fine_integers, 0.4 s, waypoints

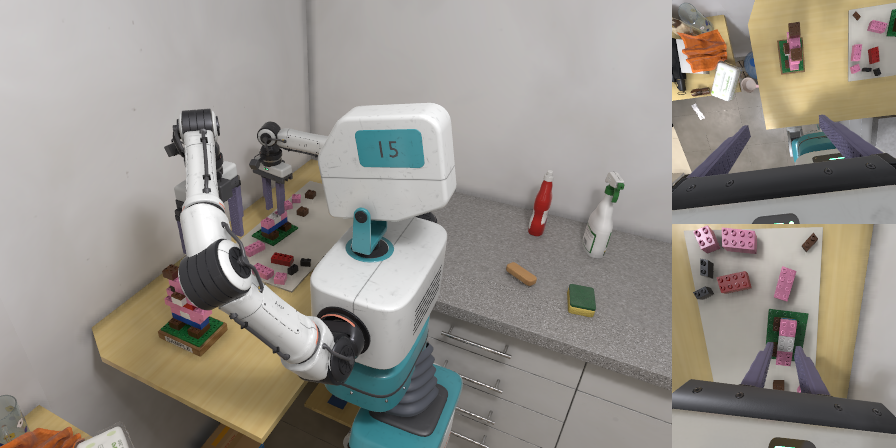R 571 -383 104, 0 0 -100, 98 -18 0, 40. L 330 172 380, 0 0 -100, 0 -100 0, 128. Base. Camera -286 838 1004, 39 -74 -55, -89 -46 0
57076,-38290,10370,-24082,-20125,-14,4041,33043,17220,37973,31407,23,12,12800,0,0,0

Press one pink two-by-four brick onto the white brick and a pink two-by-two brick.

57522,-28235,8639,-25308,-18634,12,4741,33081,17276,37932,31399,24,7,12800,-8,4,0
